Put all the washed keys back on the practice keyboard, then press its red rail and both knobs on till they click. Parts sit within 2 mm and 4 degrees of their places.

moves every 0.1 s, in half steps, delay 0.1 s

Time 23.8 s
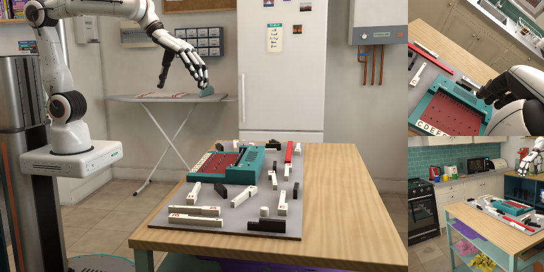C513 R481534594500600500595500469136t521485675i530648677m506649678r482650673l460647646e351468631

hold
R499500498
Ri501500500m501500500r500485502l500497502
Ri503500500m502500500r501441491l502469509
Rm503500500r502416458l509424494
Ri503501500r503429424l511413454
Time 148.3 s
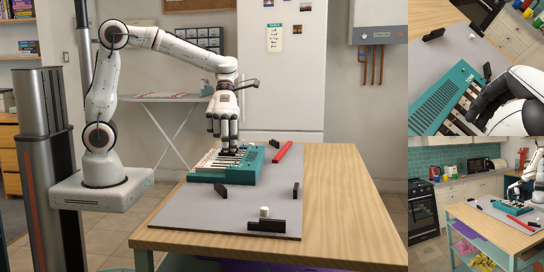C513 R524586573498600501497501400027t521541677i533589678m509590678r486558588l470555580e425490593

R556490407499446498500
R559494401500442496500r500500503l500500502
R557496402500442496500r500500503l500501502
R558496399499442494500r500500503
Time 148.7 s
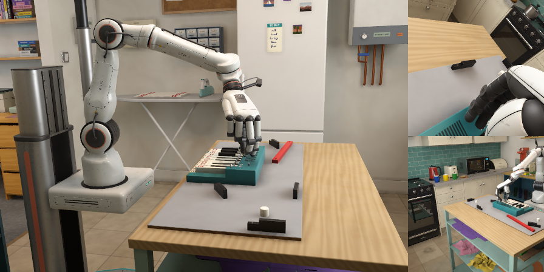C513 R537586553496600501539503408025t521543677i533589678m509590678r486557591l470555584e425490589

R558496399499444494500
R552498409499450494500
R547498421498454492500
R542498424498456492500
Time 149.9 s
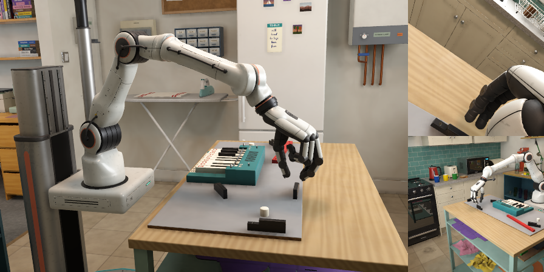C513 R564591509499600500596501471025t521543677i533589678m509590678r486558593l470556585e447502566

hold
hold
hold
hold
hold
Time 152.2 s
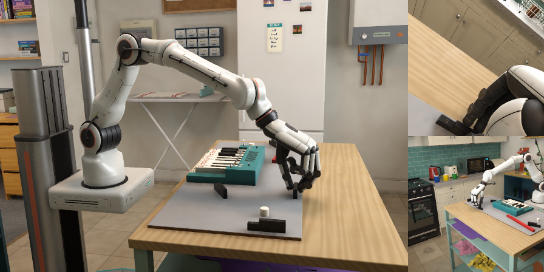C513 R565599510500600500596500471008t521551677i534580678m509581678r486558593l470556585e448503565

R498496501m499495498r500500496
R498478501i498492498r500500496l501501496
R495456503500502500500r500500496l501501496
R487430514500510500500t502513496r500501496
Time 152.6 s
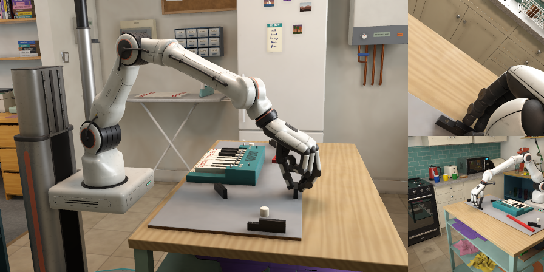C513 R565596510500600500596500471007t521552677i534579679m509582678r486557588l470556580e447502566

R478420531500520500500r500501496l500501497
R468432545500530500500r500501496l500501497
R459458557500536500500
R455472562499540503500m500494497r499501496l500501497
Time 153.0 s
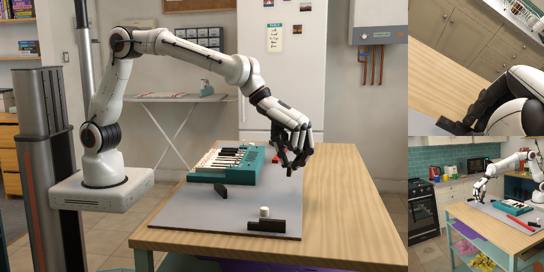C513 R559582517501600500589499455007t520552677i534579679m509582678r486558583l470558576e436495576

R452482566499544503500
R454494565499542503500
R451498569500544504500t503513496r500502499l500501499
R443498578500552504500
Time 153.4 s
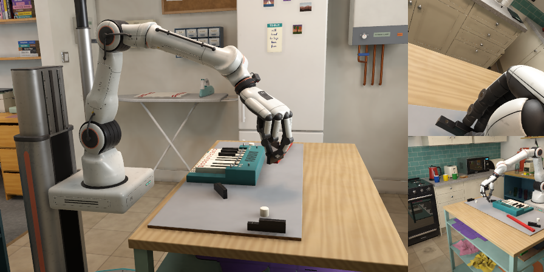C513 R549579532501600500570499428006t521552677i534579679m509581678r486559580l469559573e426490585

R438498585499558503500
R433500593499560503500
R428500597500564504500
R431502594503564505500
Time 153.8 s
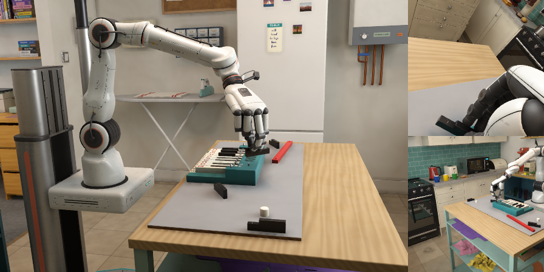C513 R535579550503600499532498405006t521552677i534579679m509581678r486560580l469560573e419489590

R433506593503562505500
R438512585504556507500
R448518570504546507500
R465528547503532505500
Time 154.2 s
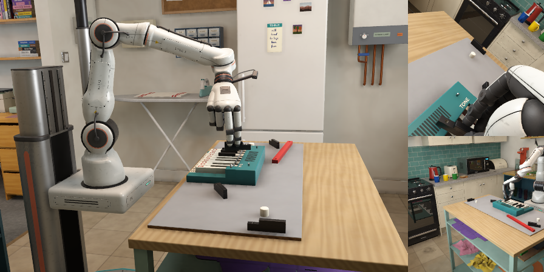C513 R521580569502600499487499401006t521552677i534579679m509581678r486560580l469560573e421489593

R481532524503516505500
R490522510
hold
R497500499
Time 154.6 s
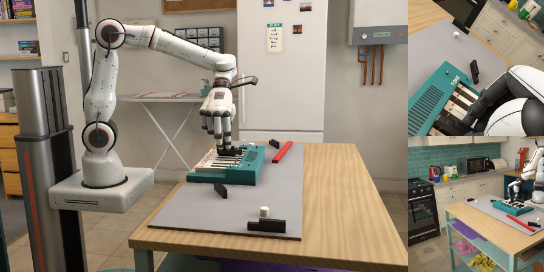C513 R517585574500600499476500403006t521552677i534579679m509581678r486560580l469560573e423490593

hold
hold
hold
R498498497
hold
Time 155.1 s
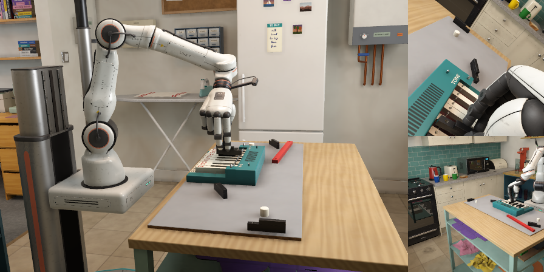C513 R517585574500600500477500403006t521552677i534579679m509581678r486560580l469560573e424490593

hold
hold
R499502503497508499500
R500506504495514498500
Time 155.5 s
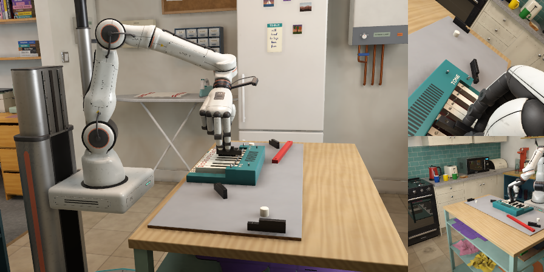C513 R517585574500600500476500403006t521552677i534579679m509581678r486560580l469560573e424490594

R499512503495510498500
R498516501
R498518501
R499516498t502509497i499494498m500496498
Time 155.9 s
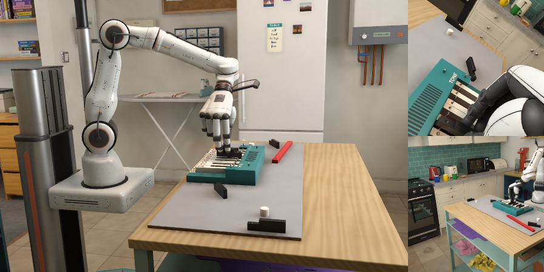C513 R517588575500600497470497405006t521552677i534579679m509581678r486560580l469560573e427491594

R499510498t501503499i500498499m500499499
Rt500499500i500501500m500501500
Rt500499500i500502500m500502500
Rt500498500i499502500m500502500
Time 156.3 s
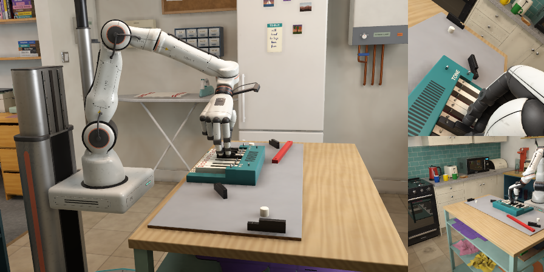C513 R517590575500600497470497405009t521551677i534581679m509582678r486560580l469560573e428491594

Rt500497500i500502500m500502500
Rt500494500i500506500m500505500r500499502l500499502
Ri500505499m500504500r500498506l500500504
Ri500503499m500501500r500498505l500498505
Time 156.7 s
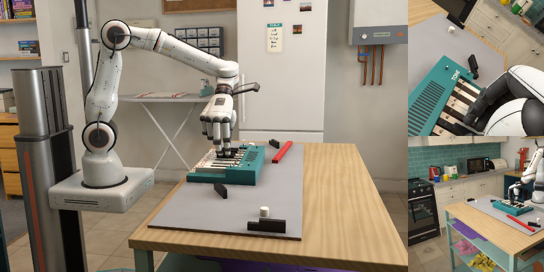C513 R517590574500600497470497405015t521550676i534585679m509586678r486560581l469559574e428491594

Rt501495500m500498500r500498510l501497508
Ri500499500r500499507l501497505
Rt501495501r500499506l501498504
Rr500500503l501500502
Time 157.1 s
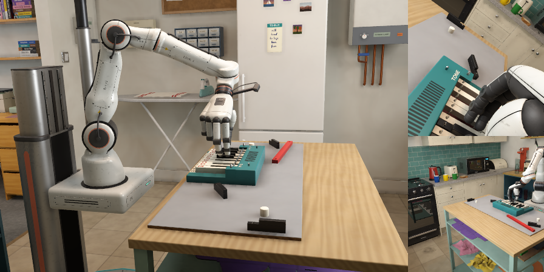C513 R517590574500600497470497405016t522548676i534586678m509586678r486557591l469556582e428491594

Rl501500502
Rl501500502
R497498499t500491501i500503500m500504500
R498484492500494500500t500490502l500500501
R497470483500482500500i500503500
